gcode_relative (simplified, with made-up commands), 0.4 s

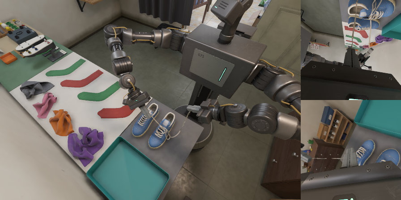R 530 -104 267, 13 74 -65, 66 -56 -50, 0. L 387 47 319, 2 -82 -58, 100 2 1, 0. Base. Camera 767 147 920, -41 -39 -83, -65 76 -4

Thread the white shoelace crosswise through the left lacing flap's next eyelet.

T1 G91 G1 X0.0 Y0.0 Z0.0 A0.0 B0.0 C0.0 S0.4
T2 G91 G1 X3.8 Y44.1 Z-65.8 A-0.3 B0.0 C-2.9 S0.4
